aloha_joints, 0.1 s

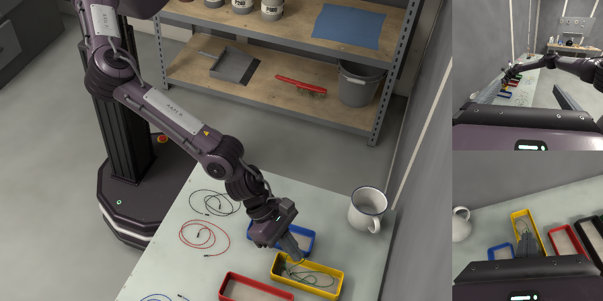R joints 74 56 -101 55 -23 -5 -75, 696 -524 87, 66 -14 -74, -22 -98 -1, 0. L joints 44 14 -15 144 -84 -15 -82, 322 -79 484, 23 -95 -21, -97 -23 -4, 110. Torso joints 773. Camera 782 -1114 1066, -26 62 -74, 92 38 -1
[0.775, 0.242, -0.256, 2.521, -1.464, -0.266, -1.433, 1.00, 1.287, 0.971, -1.757, 0.957, -0.410, -0.084, -1.316, 0.00, 0.773]

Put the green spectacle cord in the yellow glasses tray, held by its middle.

[0.776, 0.241, -0.256, 2.524, -1.465, -0.267, -1.431, 1.00, 1.228, 0.826, -1.758, 0.733, -0.369, -0.007, -1.323, 0.00, 0.773]
